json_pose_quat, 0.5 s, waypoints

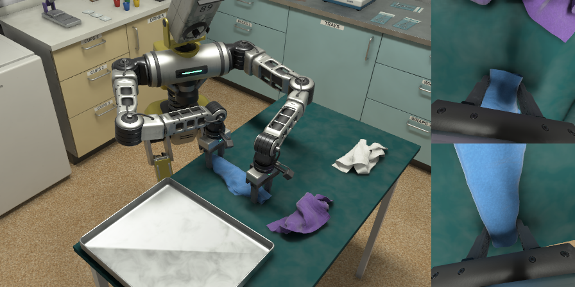R 312 16 14, 0 0 -100, 44 -90 0, 48. L 520 100 14, 0 0 -100, 40 -92 0, 53. Base. Camera 1401 -387 1003, -74 27 -62, 34 94 1
{"right": {"position": [0.312, 0.016, 0.014], "rotation": [0.001, 0.975, 0.224, 0.000], "gripper": 0.048}, "left": {"position": [0.520, 0.100, 0.014], "rotation": [0.002, 0.979, 0.202, -0.003], "gripper": 0.053}, "base": [0.000, 0.000, 0.000]}

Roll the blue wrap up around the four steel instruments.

{"right": {"position": [0.312, 0.016, 0.015], "rotation": [0.000, 0.976, 0.219, 0.000], "gripper": 0.039}, "left": {"rotation": [-0.002, 0.980, 0.199, 0.000], "gripper": 0.044}}
